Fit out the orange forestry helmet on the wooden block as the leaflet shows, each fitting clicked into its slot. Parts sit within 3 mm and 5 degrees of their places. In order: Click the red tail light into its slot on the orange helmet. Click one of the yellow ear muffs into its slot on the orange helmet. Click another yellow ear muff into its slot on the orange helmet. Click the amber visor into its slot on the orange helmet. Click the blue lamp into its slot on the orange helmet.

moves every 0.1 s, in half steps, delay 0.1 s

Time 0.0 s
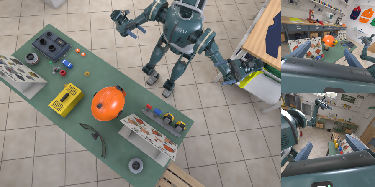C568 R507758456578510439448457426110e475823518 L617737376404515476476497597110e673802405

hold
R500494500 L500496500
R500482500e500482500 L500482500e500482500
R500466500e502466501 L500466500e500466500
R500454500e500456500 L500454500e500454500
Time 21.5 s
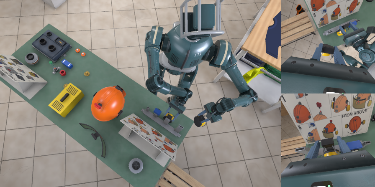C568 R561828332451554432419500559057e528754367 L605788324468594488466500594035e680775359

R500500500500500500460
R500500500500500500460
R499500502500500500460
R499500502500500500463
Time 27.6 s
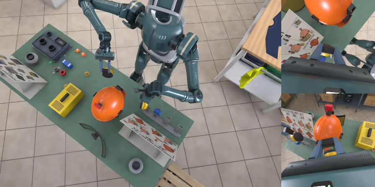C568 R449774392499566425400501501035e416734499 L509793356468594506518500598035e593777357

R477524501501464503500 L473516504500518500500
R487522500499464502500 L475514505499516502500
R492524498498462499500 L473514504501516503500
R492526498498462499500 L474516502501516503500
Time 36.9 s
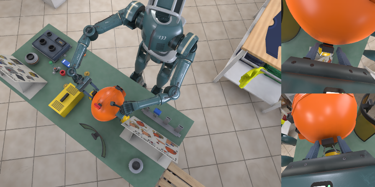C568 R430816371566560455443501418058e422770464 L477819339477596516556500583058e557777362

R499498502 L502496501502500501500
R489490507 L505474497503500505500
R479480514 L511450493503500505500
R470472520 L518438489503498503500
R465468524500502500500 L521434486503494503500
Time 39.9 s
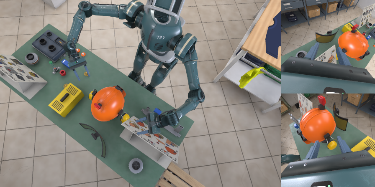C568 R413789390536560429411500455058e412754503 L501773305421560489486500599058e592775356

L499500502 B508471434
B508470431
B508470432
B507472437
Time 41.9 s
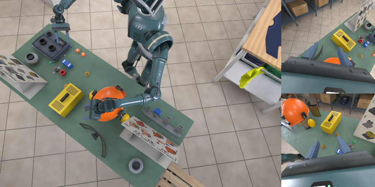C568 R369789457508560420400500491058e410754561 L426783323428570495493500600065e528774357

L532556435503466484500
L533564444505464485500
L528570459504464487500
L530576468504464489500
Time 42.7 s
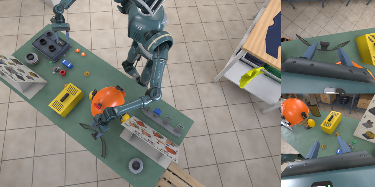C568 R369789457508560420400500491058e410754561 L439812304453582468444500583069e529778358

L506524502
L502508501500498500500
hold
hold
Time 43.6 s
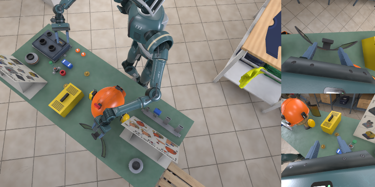C568 R369789457508560420400500491058e410754561 L440821303458584466437500578069e529781359

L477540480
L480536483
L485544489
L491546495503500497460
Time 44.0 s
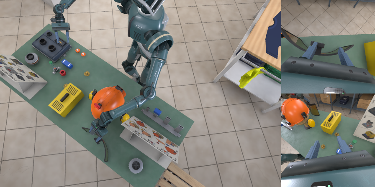C568 R369789458507560420400500491058e410753561 L435826298457582463436501577069e520782361

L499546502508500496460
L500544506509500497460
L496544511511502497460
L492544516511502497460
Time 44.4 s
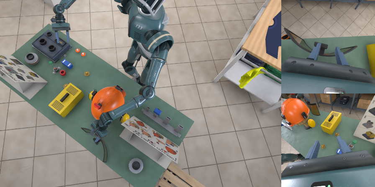C568 R370789457508560420400500491058e410754561 L434826297457581461436503577042e519781362

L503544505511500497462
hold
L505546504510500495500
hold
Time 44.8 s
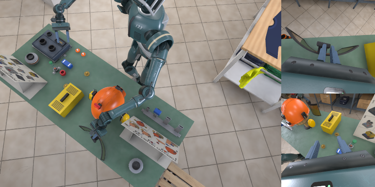C568 R370789458507560420400500491058e410754561 L434826298456582463437501577006e518782362

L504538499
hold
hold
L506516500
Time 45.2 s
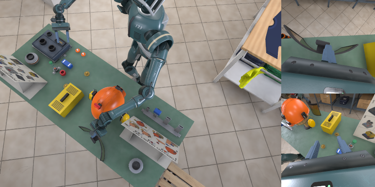C568 R369789458508560420400500491058e410754561 L433827298455582464437500578000e518782362

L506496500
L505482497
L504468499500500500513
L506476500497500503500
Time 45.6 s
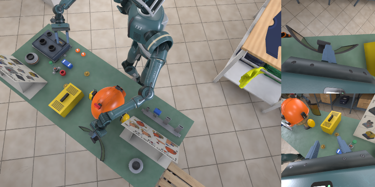C568 R369790457508560420400500491058e410754561 L434824298458584465437500577000e518781362

L511494497494502506540
L518502495490502511540
L520502496487502513540
L518500497490504511540
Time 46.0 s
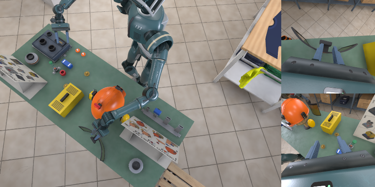C568 R369789457508560420400500491058e410754561 L437823297452579461437501578034e524782360

L511500497493504508500
L507502498496502505500
hold
hold
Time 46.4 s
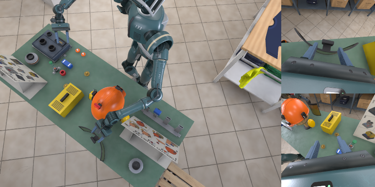C568 R369789457508560420400500491058e410754561 L439823297447574459439501579070e531783360

hold
L492510493
L482522486502500501500
L478530484
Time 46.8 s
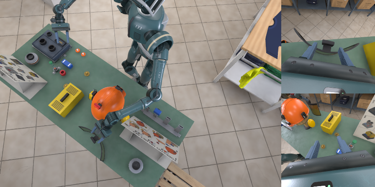C568 R369789457508560420400500491058e410754561 L438824296447574459439501579070e531784360

L480530485500500500497
L482524486500500500497
L485520489
L492512493
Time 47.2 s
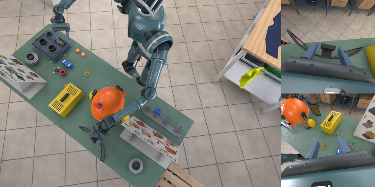C568 R369789457508560420400500491058e410754561 L434830293447575460439500579067e522785362

hold
hold
L500500500500498500460
L500500500500498500460
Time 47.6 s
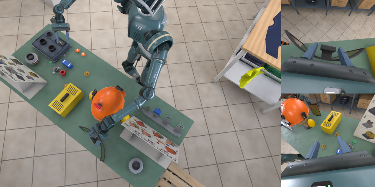C568 R369789457508560420400500491058e410754561 L433831292447575459439500579063e520785363

L500500500500500500460
L500500500500500500460
L500502500500500500490
L500502500500500500490
L500502500500500500490
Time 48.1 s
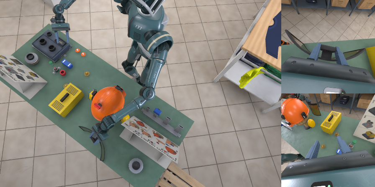C568 R369789457508560420400500491058e410754561 L433831292447575459439500579045e520785363

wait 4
L500484500
L500468500
L500452500
L500444500
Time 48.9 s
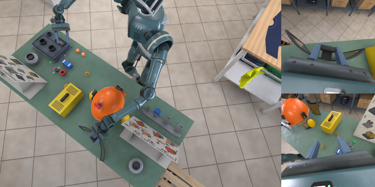C568 R369790457508560420400500491058e410754561 L433827292448575459439500579045e520784362

L504432501
L508426507499498502500
L513412511497496503500
L518404514496494505500
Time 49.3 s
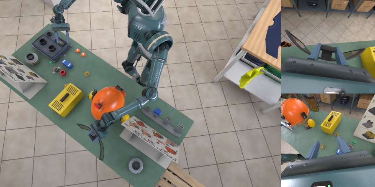C568 R369790457508560420400500491058e410754561 L434812293448574458437500578045e524779360

L518398514496492505500
L518398514497492503500
L517398514500488500500
L513398513503486499500
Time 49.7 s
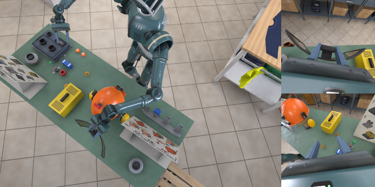C568 R369789457508560420400500491058e410754561 L438790296448571453433500574045e530773357

L507396511503480497500
L503400509504476495500
L500404513503474497500
R500500500 L498416514503476499500
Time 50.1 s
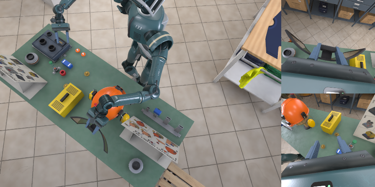C568 R369790457508560420400500491058e410754561 L440768299458574447422500562045e524764356

L496434513500480500500
L497454509500486500500
L498476506
hold
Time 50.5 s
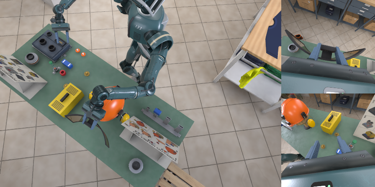C568 R369790457508560420400500491058e410754561 L439755301466575443414500552045e516755358

hold
hold
L500500500 B498499502
B494495508
B487489516
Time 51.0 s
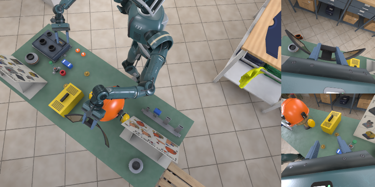C568 R369790457508560420400500491058e410754561 L440755301466575443414500552045e516755358

B481482525
B475476532
B470471539
B466468543
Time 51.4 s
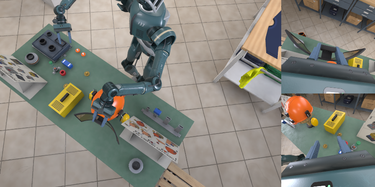C568 R375790456513560421401500484058e408754563 L456755306470575441411500545045e528755368

B464466547
B462464550
B462463551
B461462551
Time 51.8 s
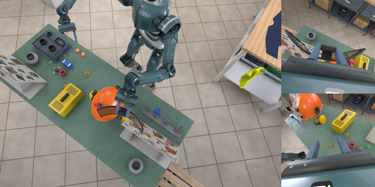C568 R386789457524560424405500470058e404754567 L487755319478574437406500533045e550755391

B463464548
B466467545
B470471541
B474476534
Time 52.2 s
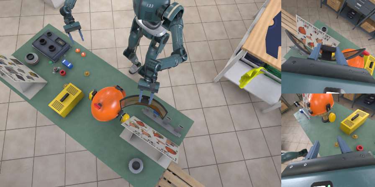C568 R397789459535560428410500456058e399754571 L518755338487574434402500519045e569755418

B479481526
B485486519
B492493510
hold
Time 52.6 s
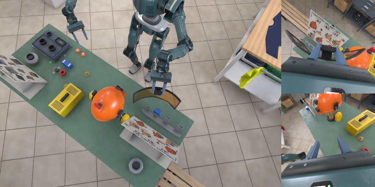C568 R404789462541560431414500449058e395754573 L534755351493574433401500510045e578755435

hold
hold
hold
hold
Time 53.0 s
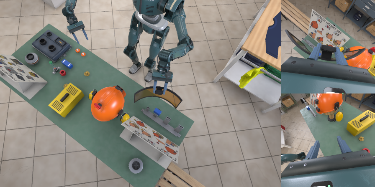C568 R404790461541560431414500448058e395754573 L535755351494575434400500509045e579755436

hold
hold
L490512518502508501500
L476528534503516499500
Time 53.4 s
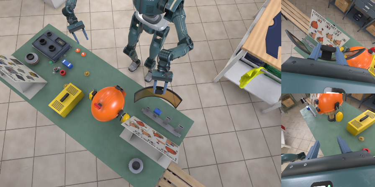C568 R404790461541560431414500448058e395754573 L534755352493575434401500510045e579755436

L465544549503524499500
L457554560504528499500
L450560568504532499500
L448562569503534499500
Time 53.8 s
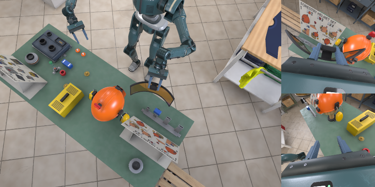C568 R404790461541560431414500448058e395754573 L526765363482576438404500528045e585762437

L444564568502534501500
L443564565500532500500
L440564560500528500500
L438564555497522501500
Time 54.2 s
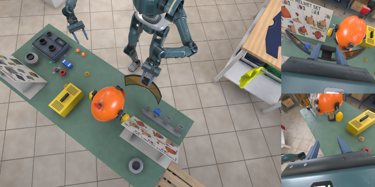C568 R404790461541560431414500448058e395754573 L514779378467576444414500551045e591770440

L433566552497516501500
L433566550499508502500
L433562545499502502500
L431564543
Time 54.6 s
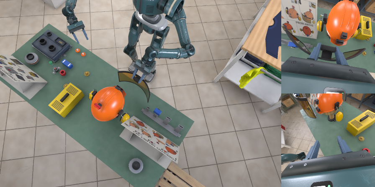C568 R404790461541560431414500448058e395754573 L500794389461575447419500559045e589777441

L437560538500498500500
L443554534500496500500
L455542527
L468528519500498500500
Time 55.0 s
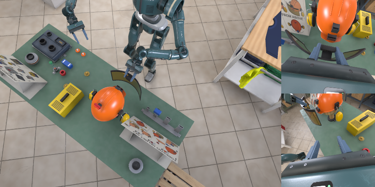C568 R404790461541560431414500449058e395754573 L486806397462575446418500558045e579784441

L485514508
hold
hold
hold
L489498484
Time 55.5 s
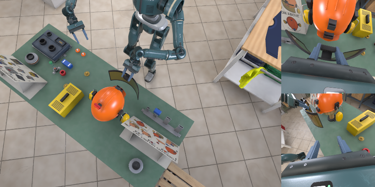C568 R404789461541560431414500448058e395754573 L484809398462575445418500557045e576787442

L475500462499498502500
L463502446
L461504441499500502500
L469510454
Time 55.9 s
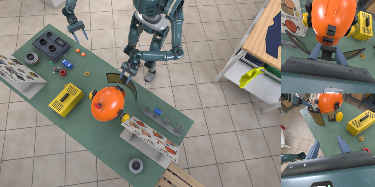C568 R404790461541560431414500449058e395754573 L479809391462575445417500556045e570786441

L478516470
L490522486
L497526495
L500528500
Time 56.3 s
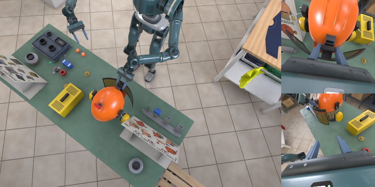C568 R404790461541560431414500449058e395754573 L474813384462574445418499557045e564786441

L500528500
L500526500
L499522502
L499528502502500501500
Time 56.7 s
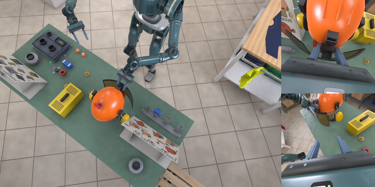C568 R404789461541560431414500448058e395754573 L474818384462574445418500557045e564788442

L502536501
L502536501
hold
L500534500
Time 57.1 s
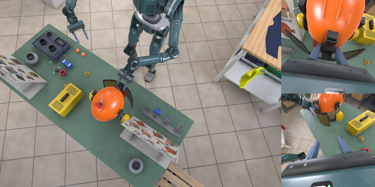C568 R404789462541560431414500448058e395753573 L474819384461572443417500556045e564789443

hold
L500536500
L500540500
L500544500
L500548500
L500554500
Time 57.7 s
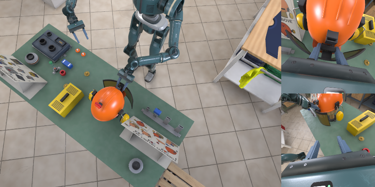C568 R404789462541560431414500448058e395754573 L474819384460571442417499556045e565790443

L501556498
L499560497
L499566497
L499570497
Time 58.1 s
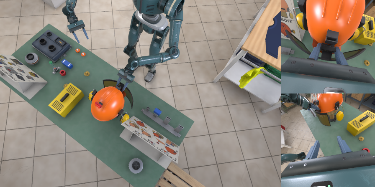C568 R405789462541560431414500448058e395754573 L474819384460570441417499556045e565790443

L499574497
L499580497
L496508492503500499500
hold
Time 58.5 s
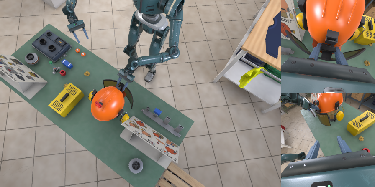C568 R405789463541560431414500448058e395754573 L474819384460570441417500556045e565790443

hold
L496510492500500500500
hold
hold
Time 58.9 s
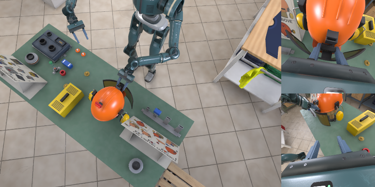C568 R404789462541560431414500449058e395754573 L474819384460570441417500556045e565790443

R499504497 L496502492
L496494492
L496492492
hold
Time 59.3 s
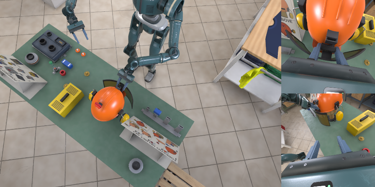C568 R404789461541560431414500448058e395754573 L474819384461572443417500556045e565790443

hold
L496492494497500503500
L497488495499500502500
L497486497499502502500
